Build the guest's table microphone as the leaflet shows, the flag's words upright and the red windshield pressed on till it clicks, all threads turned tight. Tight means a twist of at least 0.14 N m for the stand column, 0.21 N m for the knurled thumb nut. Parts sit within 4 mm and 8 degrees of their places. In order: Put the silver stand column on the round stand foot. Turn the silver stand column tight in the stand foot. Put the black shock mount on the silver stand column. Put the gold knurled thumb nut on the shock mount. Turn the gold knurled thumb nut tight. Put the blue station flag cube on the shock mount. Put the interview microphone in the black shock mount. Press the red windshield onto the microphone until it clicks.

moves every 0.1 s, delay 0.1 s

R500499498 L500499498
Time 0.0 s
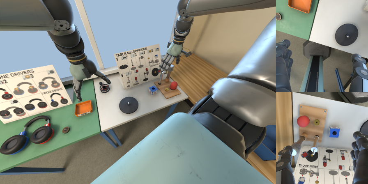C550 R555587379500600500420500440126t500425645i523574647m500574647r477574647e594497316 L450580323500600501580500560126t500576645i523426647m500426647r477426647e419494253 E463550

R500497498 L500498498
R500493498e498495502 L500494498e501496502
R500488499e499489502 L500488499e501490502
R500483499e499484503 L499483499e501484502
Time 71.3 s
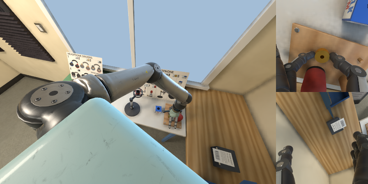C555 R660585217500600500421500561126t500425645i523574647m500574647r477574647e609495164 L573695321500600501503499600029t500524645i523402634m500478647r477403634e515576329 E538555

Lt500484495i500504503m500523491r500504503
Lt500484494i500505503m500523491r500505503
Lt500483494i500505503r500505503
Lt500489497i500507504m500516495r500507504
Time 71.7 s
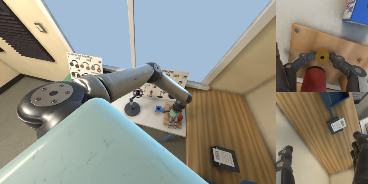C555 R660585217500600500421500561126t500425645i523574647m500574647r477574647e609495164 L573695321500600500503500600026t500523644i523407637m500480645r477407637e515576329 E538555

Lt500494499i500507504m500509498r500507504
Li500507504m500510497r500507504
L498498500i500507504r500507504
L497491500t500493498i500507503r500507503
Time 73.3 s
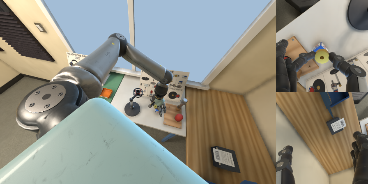C555 R660585217499600500421499561126t500425645i523574647m500574647r477574647e609495163 L534662330501600500433501574025t500523644i523422645m500480646r477422645e473556355 E538555

L450468512500472501500
L451468511499471501500
L452469511499471501500e445482493
L457474511500472501500e453479491
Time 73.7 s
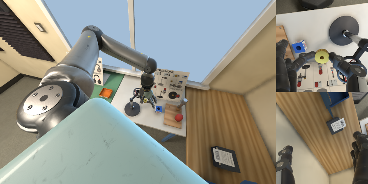C555 R661585217499600500421499561126t500425645i523574647m500574647r477574647e610495163 L513648336501600499408501539025t500523644i523422645m500480646r477422645e447549356 E538555

L461478509500472501500e456483489
L465483508499476500500
L468489507499482500500
L476499505500491501500
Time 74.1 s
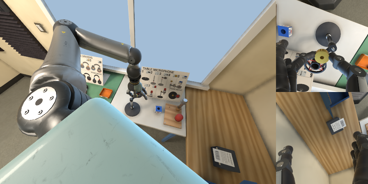C555 R661585217499600500421500561126t500425645i523574647m500574647r477574647e610495164 L496639341501600499400501499025t500523644i523422645m500480646r477422645e426543351 E538555

L484506504
L493506502
L498502500
hold
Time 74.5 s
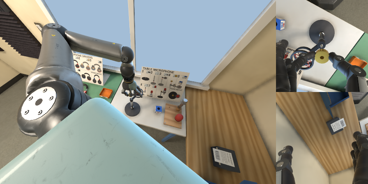C555 R661585217500600500421500561126t500425645i523574647m500574647r477574647e610495164 L488640343501600499400501491025t500523644i523422645m500480646r477422645e419545348 E538555

hold
hold
hold
L499507498501499499500
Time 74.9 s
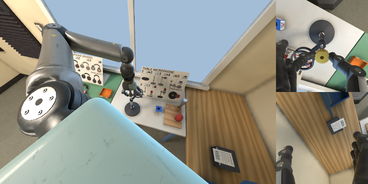C555 R661585217500600500421500561126t500425645i523574647m500574647r477574647e610495164 L488640342501600499400500491025t500523644i523422645m500480646r477422645e419545348 E538555

L499515497502499498500
L499518498
L500515499
L499508499
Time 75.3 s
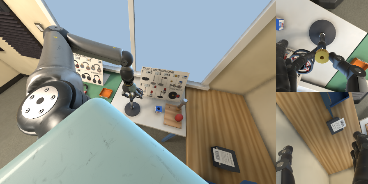C555 R661585217500600500421500561126t500425645i523574647m500574647r477574647e610495164 L488645342502600501401502490025t500523644i523422645m500480646r477422645e419547348 E538555

L499502499
hold
hold
hold
hold
